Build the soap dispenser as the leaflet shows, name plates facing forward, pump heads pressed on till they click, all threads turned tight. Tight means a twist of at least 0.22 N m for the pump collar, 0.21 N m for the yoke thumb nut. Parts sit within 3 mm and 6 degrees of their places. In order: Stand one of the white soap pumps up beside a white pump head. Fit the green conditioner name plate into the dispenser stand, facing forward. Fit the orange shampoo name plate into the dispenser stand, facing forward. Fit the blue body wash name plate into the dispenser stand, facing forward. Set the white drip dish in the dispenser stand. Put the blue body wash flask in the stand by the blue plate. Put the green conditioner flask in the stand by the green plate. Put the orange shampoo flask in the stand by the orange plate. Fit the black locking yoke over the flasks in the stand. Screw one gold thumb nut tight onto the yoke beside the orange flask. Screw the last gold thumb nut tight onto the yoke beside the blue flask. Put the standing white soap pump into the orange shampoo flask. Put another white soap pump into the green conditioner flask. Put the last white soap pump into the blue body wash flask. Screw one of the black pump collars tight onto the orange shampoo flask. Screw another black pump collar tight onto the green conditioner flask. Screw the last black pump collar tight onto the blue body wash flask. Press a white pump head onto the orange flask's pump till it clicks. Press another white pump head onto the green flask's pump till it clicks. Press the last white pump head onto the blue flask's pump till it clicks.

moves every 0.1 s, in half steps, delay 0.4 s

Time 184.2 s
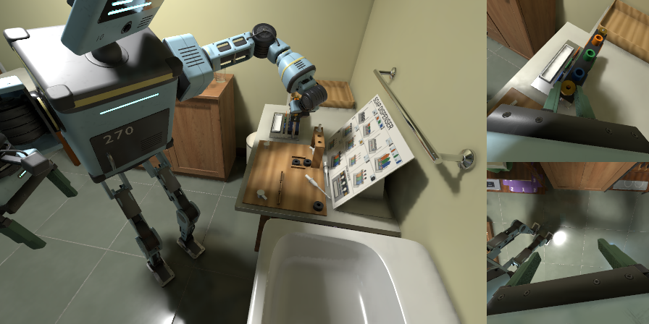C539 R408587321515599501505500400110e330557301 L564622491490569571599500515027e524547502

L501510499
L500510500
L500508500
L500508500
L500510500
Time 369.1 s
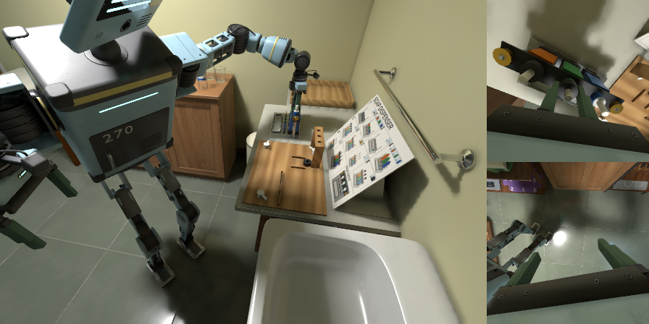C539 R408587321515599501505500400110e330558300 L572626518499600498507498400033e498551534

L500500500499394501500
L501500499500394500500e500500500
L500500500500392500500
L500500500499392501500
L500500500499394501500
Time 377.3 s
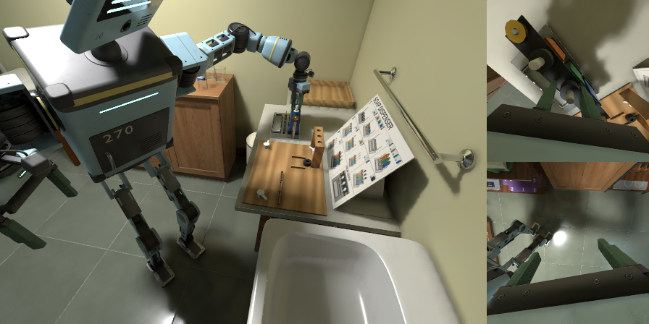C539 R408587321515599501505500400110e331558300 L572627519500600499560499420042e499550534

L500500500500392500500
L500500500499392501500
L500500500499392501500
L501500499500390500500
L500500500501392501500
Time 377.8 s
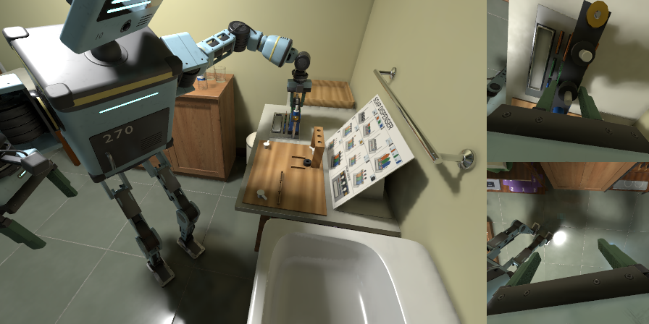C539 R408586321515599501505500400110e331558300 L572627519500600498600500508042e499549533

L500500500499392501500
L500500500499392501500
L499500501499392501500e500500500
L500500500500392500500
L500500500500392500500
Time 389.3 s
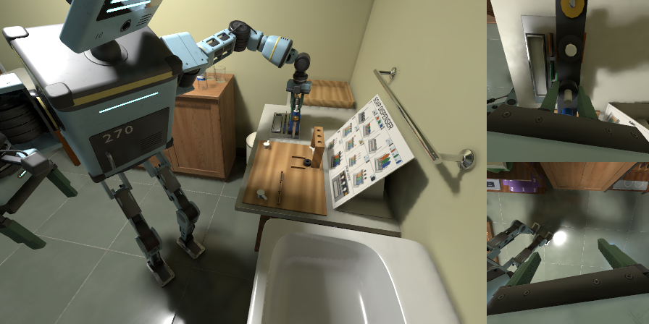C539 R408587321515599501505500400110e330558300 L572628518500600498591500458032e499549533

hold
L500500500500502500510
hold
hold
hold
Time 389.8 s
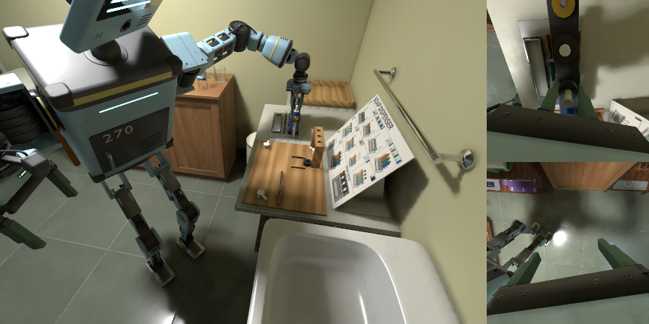C539 R408587321515599501505500400110e330558300 L572628518499600498588499452032e499549533

hold
L500498500
L500492500
L500476500
L500456500
L500432497500498500500
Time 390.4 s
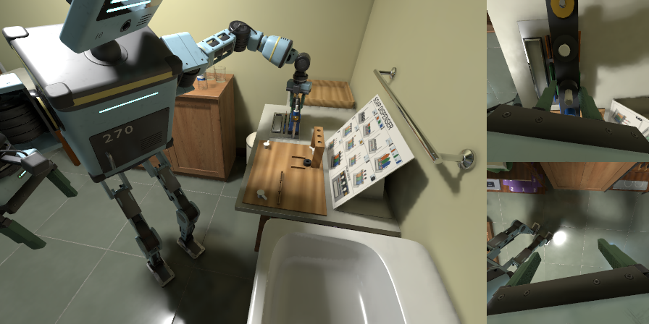C539 R408587321515599501505500400110e330558300 L572628518499600498587500451042e499549533

L498418490499496499500
L498430468493484496500
L497458439487472493500
L495496412483458492500
L493522391477448489500
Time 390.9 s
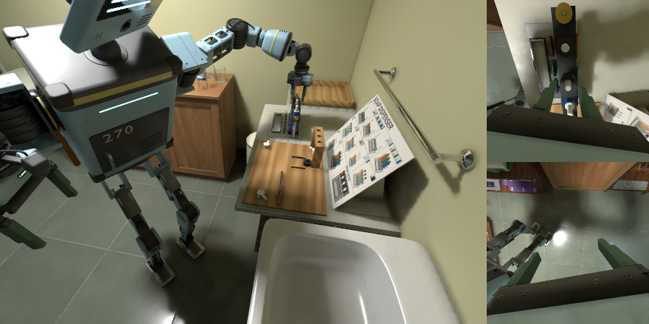C539 R408587321515599501505500400110e330558300 L571614517500600498588499452042e496545534

L493534380474444489500
L493534380472444492500
L492536379467444494500
L492534379466444495500e518520493
L493532383466446498500
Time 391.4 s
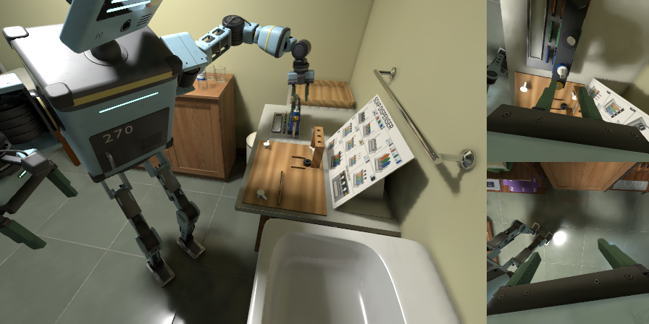C539 R408587321515599501505500400110e331558300 L570612493513598483599486492042e494543535

L492532384465448499497
L490538394466452501500
L492542401468458502500
L496554429476470502500
L498568459484482502500
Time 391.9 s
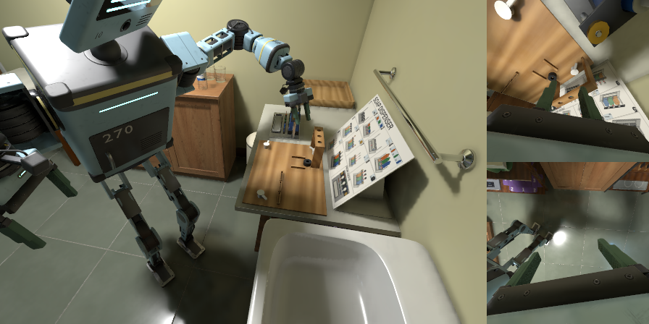C539 R408587321515599501505500400110e330557300 L568622461529589466588489546040e500548532

L498572484493490502500
L498568496
L500548500
L501528501
L500512503
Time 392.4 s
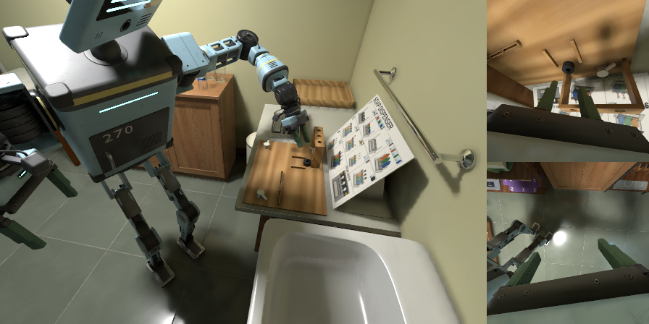C539 R408587321515599501505500400110e330557300 L567638444538583458574500567039e509558526

hold
hold
hold
hold
L503504497
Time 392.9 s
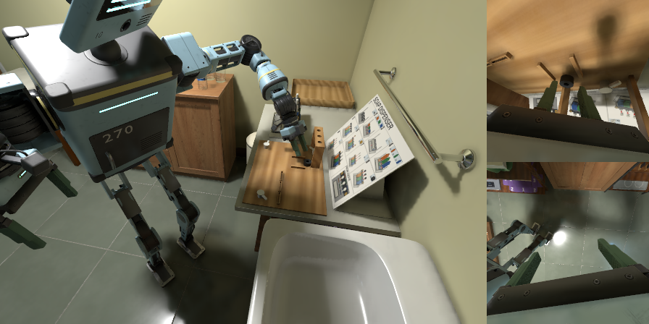C539 R408587321515599501505500400110e330557300 L567645444538583458574500568039e510561524

L505510491
L512520484
L516528477501502499500
L517530480
L514528486
L508518491
L503510494
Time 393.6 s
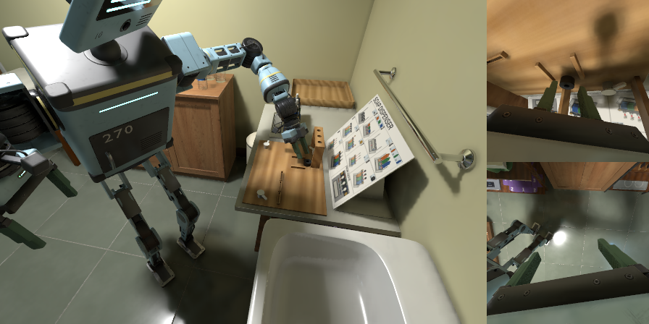C539 R408587321515599501505500400110e330557300 L569649441538583458574500567039e513565522

L501504499
hold
hold
L500500500500500500491
hold
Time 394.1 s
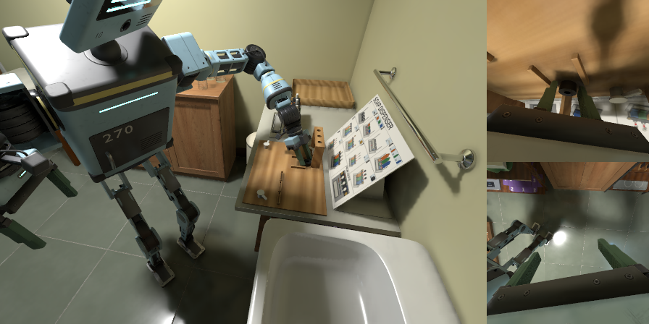C539 R408587321515599501505500400110e330557300 L571653438538583459574499567039e515569519

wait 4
L497494503
L494486506
L489470514499498501500
L484454523499494504500
L484446532500482511500
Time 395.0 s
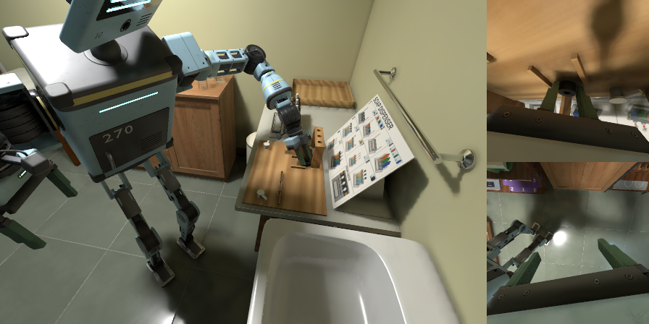C539 R408587321515599501505500400110e330557300 L571653438538583459574499567033e515569519

L491446536502466521500
L498454540502450530500
L500464544502440535500
L501466548502434535500
L501466548504430534500
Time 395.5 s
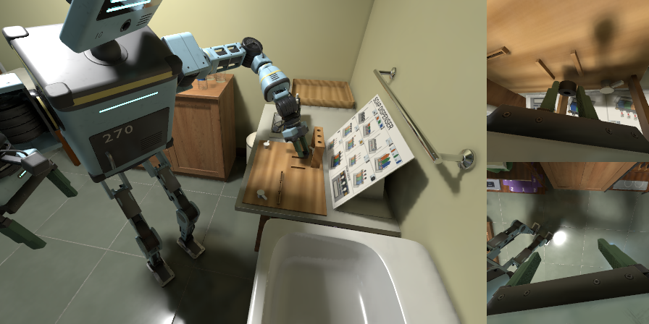C539 R408587321515599501505500400110e330557300 L568643444537585462567504574033e510560524

L501466548506428528500
L503468547509430525500
L501466548510428524500
L501466548513426521500
L501466548516426515500
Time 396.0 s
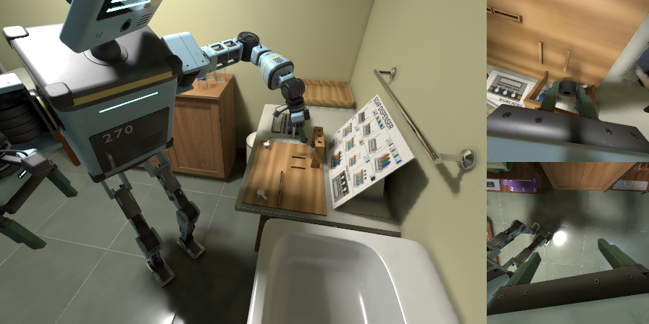C539 R408587321515599501505500400110e330557300 L568632457525595483510515598033e509557525

L501466548519426512500
L501464548520426508500
L501464548523428505500
L501462548527428501500
L500464544527432498500
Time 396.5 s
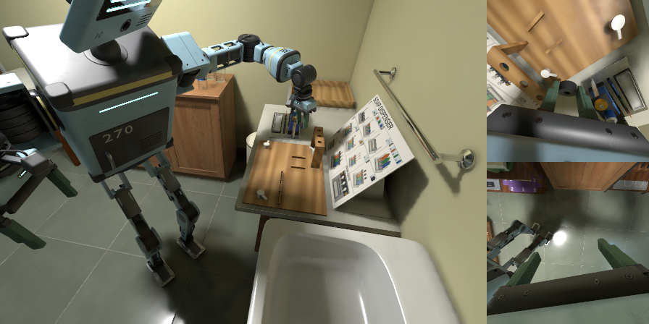C539 R408587321515599501505500400110e330557300 L568623470509599507443500582033e511559523

L499476530518454498500
L499488516510478498500
L500494508507488498500
L500494508506490497500
L502496507504490498500
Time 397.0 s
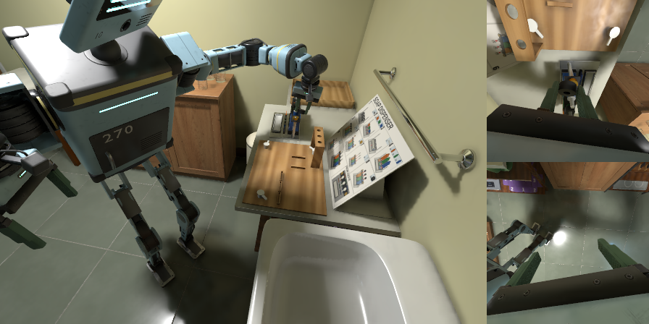C539 R408587321515599501505500400110e330557300 L568613482494595530405485528033e515563519

L500494508504490498500
L499494507504490498500
L500494508506490497500
L502494507507490498500
L500494506506490500500
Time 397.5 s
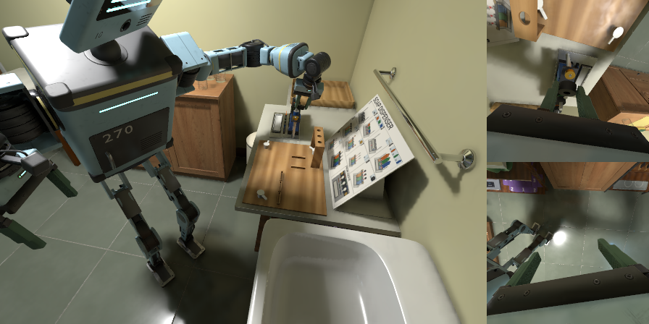C539 R408587321515599501505500400110e330557300 L568611485491594534402485515033e515564519

Re501500499 L500494506504488498500e503494497
L499496507504488498500
L499496507504490498500e501498501
L499500507506492500500e503500500
L500496506504492498500e503496500
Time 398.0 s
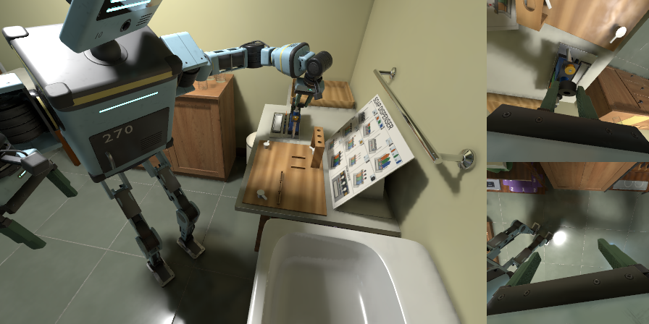C539 R408587321515599501505500400110e331558300 L568609487489592538401486505033e516564518

L500498506504492498500e501496501
L499500504504492498500e503498500
L499498504504492498500e501498499
L500496506504492498500
L500496506504492498500
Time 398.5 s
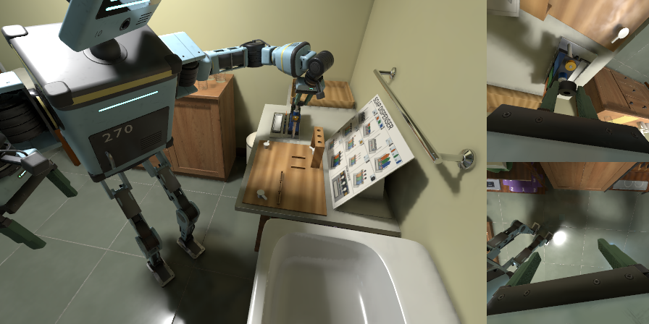C539 R408586321515599501505500400110e331558300 L568608488487590541401488495033e516563517

L500496506504492498500
L500496506504490498500
L499496504504492498500
L499496504504492498500
L500496506506492500500
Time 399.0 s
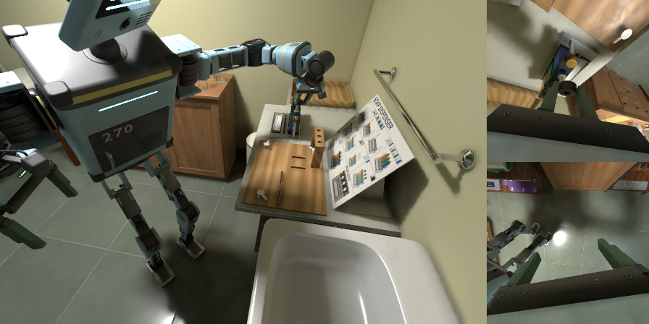C539 R408587321515599501505500400110e331558300 L568607490486589543401490487033e517561517

L500496506506492500500
L500496506504492498500
L500500511506488497500
L501508525511480494500
L501522537514476494500
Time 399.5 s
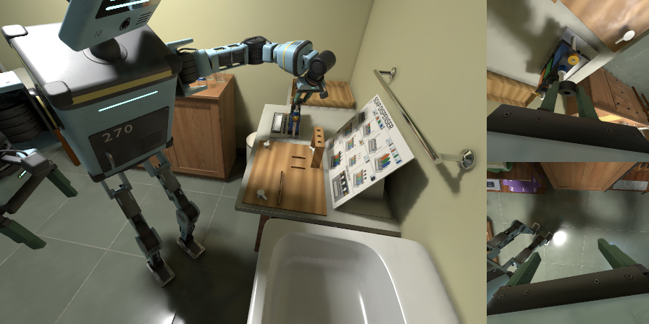C539 R408587321515599501505500400110e331558300 L568605492483587546403492479033e517558516

L502538535508484497500
L502546530
L500534520500498500500
L500516508
L500506503
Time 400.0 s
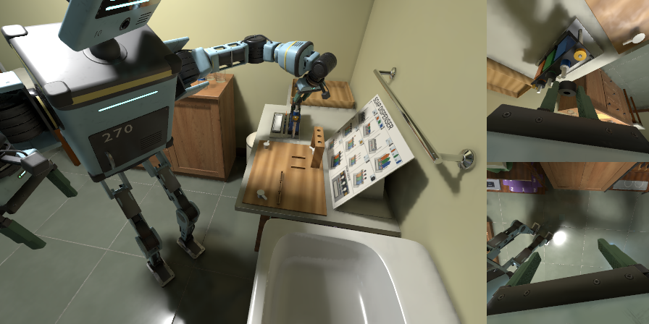C539 R408587321515599501505500400110e331558300 L568608498479584551407499463033e517559516

hold
hold
hold
hold
hold
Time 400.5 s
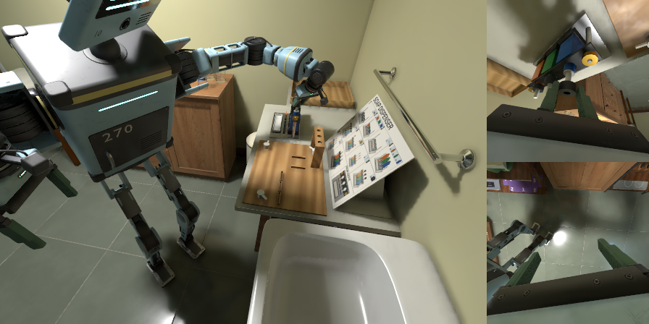C539 R408587321515599501505500400110e331558300 L568615501478583551408499462033e517560517

L501502501501502499500
L501506501
L501510501
L500510500
L500510500
L500510500
L500510500
L500510500
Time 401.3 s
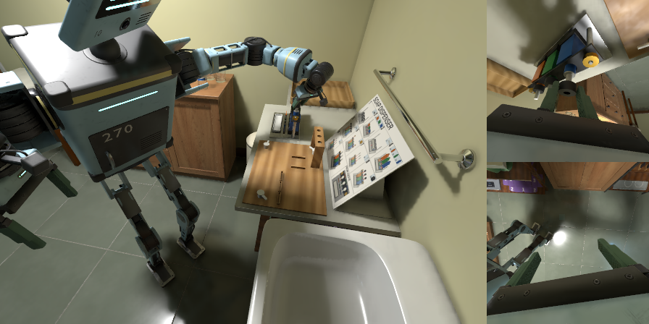C539 R408587321515599501505500400110e331558300 L569616502479583551407500462033e517560517

L500512500
L499516501
L499518501
L501502501500500500500
L500498503
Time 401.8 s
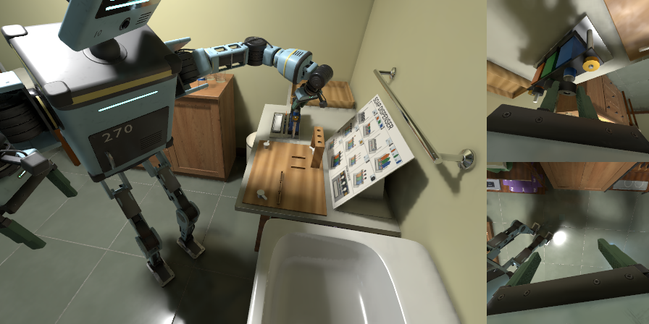C539 R408587321515599501505500400110e331558300 L569618501479583551407500463034e517560516

hold
hold
hold
hold
hold
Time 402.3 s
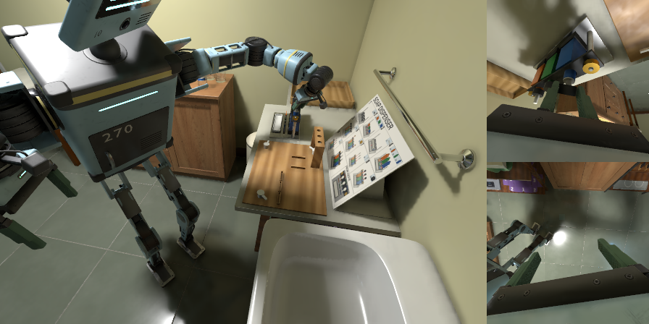C539 R408587321515599501505500400110e331558300 L569619501479583552407500463033e517560516

L499498501
hold
L501498499
hold
L501500499503500503500
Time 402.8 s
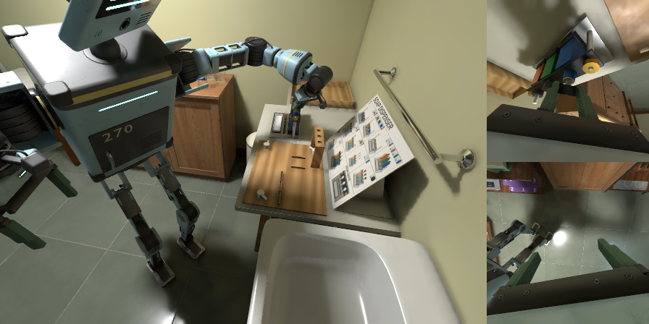C539 R408587321515599501505500400110e331558300 L569619501479583552407500463033e517560516

L500500500507500504500
L499502499511504505500
L500502500514506505500
L499502501514510505500
L499502501514516505500
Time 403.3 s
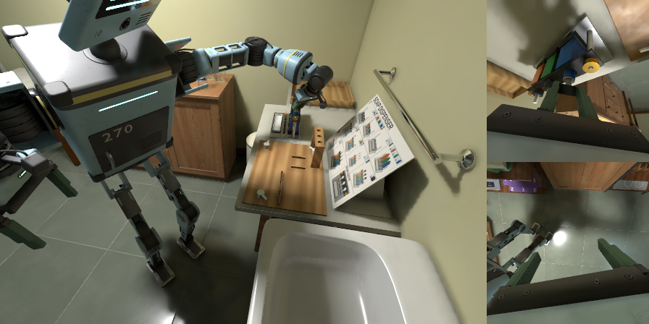C539 R408587321515599501505500400110e331558300 L569619501478582553407500463033e518560515

L499502501516520504500
L499502501514522502500
L499502501514524502500
L497502500513526504500
L497504500514526502500
